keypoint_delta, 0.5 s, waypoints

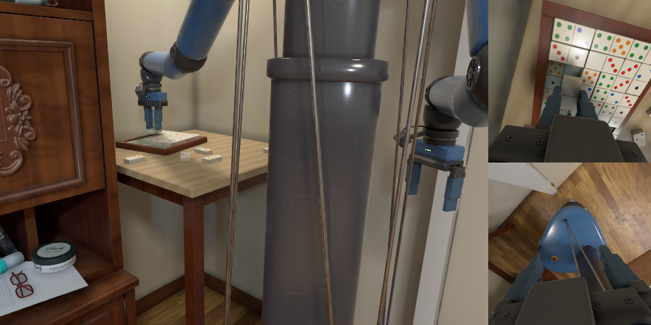R 415 280 771, 0 100 0, 36 0 -93, 94. L -322 233 1337, 0 100 0, 91 0 -42, 28. Base. Camera 1078, 1 26 96, 100 -2 0

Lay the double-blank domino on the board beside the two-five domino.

R500500500 L503503511493501500505501499 B500500500
